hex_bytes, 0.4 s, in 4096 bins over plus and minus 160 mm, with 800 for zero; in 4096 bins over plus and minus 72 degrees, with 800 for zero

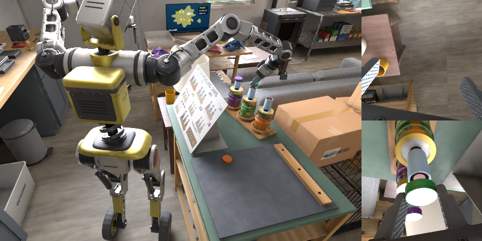R 385 513 971, -33 89 31, -70 0 -72, 40. L -302 374 1177, 0 100 0, -99 0 11, 110. Base. Camera 1530, 0 62 78, 100 -1 0

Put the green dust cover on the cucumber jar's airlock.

881800902800800800FFB800800800800800800000800800800
